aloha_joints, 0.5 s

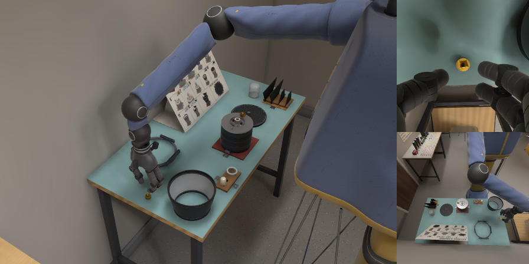R joints 78 4 -112 78 -66 -7 -9, 722 131 848, -1 -1 -100, -100 10 1, 34, tips 0 -29 177, 15 28 178, -15 27 178. Torso joints 915. Base. Camera -36 996 2070, 40 -65 -65, -85 -52 0
[1.364, 0.068, -1.961, 1.367, -1.146, -0.121, -0.159, 0.23, 0.000, -0.029, 0.177, 0.015, 0.028, 0.178, -0.015, 0.027, 0.178, 0.915, 0.000, 0.000, 0.000]

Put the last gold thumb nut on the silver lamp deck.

[1.337, 0.059, -1.975, 1.333, -1.117, -0.135, -0.191, 0.23, 0.000, -0.030, 0.177, 0.015, 0.028, 0.178, -0.015, 0.028, 0.178, 0.915, 0.000, 0.000, 0.000]
